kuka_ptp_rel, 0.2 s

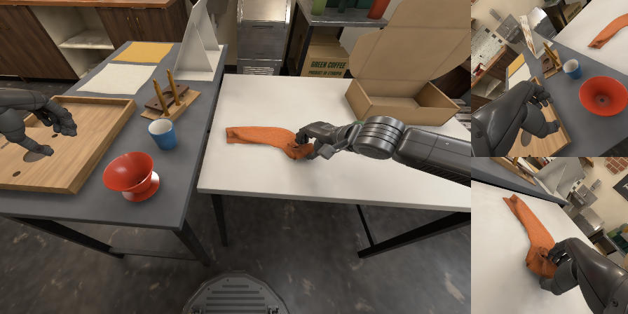R joints 94 66 -96 117 53 -43 44, 524 -222 -10, 16 7 -98, 90 39 18, 39, tips 15 20 124, 21 74 125, 4 74 125, -12 73 122, -28 78 110. L joints 82 89 -44 124 92 -80 24, 398 361 163, 0 0 -100, -98 21 0, 39, tips 15 -20 124, 21 -74 125, 4 -73 126, -13 -74 122, -27 -76 109. Torso joints 197. Base. Head 0 43. Camera 144 1 424, 63 0 -78, 0 -100 0

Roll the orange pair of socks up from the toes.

R: PTP_REL {A1 -1.07, A2 0.50, A3 0.41, A4 0.39, A5 -2.60, A6 1.54, A7 1.58}
R: GRIP(32.7)
R: SET_thumb({thumb_x 0.1, thumb_y 1.4, thumb_z 0.0})
R: SET_index({index_x 0.0, index_y -1.3, index_z 0.0})
R: SET_middle({middle_x 0.0, middle_y -2.4, middle_z 0.0})
R: SET_ring({ring_x 0.0, ring_y -3.6, ring_z 0.0})
R: SET_little({little_x 0.0, little_y -1.1, little_z 0.0})
